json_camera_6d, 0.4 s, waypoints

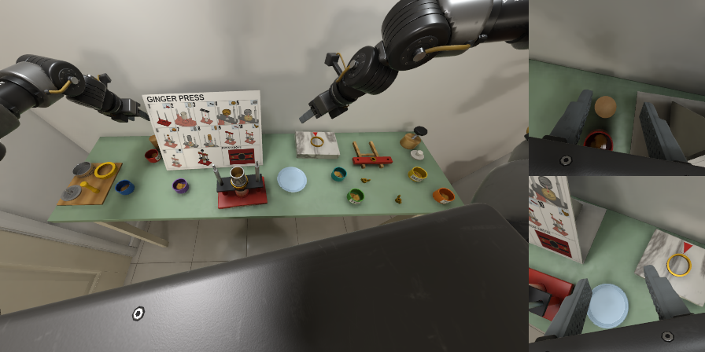R 147 -193 553, -32 9 94, 80 -51 32, 59. L -496 -232 699, -1 1 100, 100 -1 1, 54. Base. Camera 648, 0 -52 -85
{"right": {"position": [0.147, -0.193, 0.553], "rotation": [-0.512, -0.854, -0.098, 0.797, -0.514, 0.319], "gripper": 0.059}, "left": {"position": [-0.496, -0.232, 0.699], "rotation": [-0.009, -1.000, 0.008, 1.000, -0.008, 0.008], "gripper": 0.054}, "base": [0.000, 0.000, 0.000]}

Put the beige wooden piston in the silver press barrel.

{"right": {"position": [0.147, -0.194, 0.553], "rotation": [-0.511, -0.854, -0.098, 0.797, -0.514, 0.319], "gripper": 0.059}, "left": {"position": [-0.503, -0.171, 0.802], "rotation": [-0.009, -1.000, 0.008, 1.000, -0.009, 0.008], "gripper": 0.054}, "base": [0.000, 0.000, 0.000]}
